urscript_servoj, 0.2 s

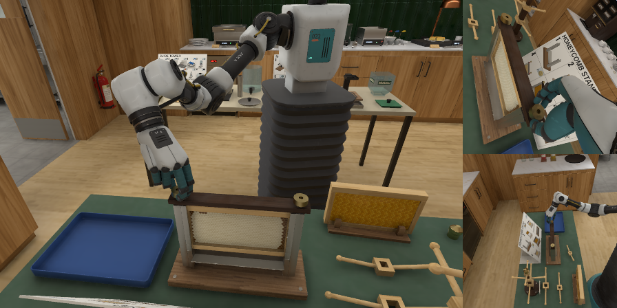R joints 44 42 72 59 -92 -40, 549 -476 252, 0 0 -100, 84 55 -1, 27, tips 13 27 124, 23 69 126, 6 69 125, -10 42 56, -22 41 52. Torso joints 414. Base. Camera 1013 -396 599, -86 7 -50, 9 100 -2
servoj([0.7695, 0.7277, 1.2506, 1.0338, -1.6032, -0.6989])
rq_move(183)
set_thumb([0.013, 0.027, 0.124])
set_index([0.023, 0.069, 0.126])
set_middle([0.006, 0.069, 0.125])
set_ring([-0.010, 0.042, 0.056])
set_little([-0.022, 0.041, 0.052])
set_torso([0.414])
set_base([0.000, 0.000, 0.0000])

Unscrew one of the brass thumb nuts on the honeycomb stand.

servoj([0.6211, 0.7263, 1.4703, 0.8274, -1.4828, -0.2109])
rq_move(152)
set_thumb([0.014, 0.020, 0.124])
set_index([0.023, 0.074, 0.125])
set_middle([0.006, 0.075, 0.125])
set_ring([-0.010, 0.040, 0.060])
set_little([-0.022, 0.040, 0.054])
set_base([0.000, 0.000, 0.0001])
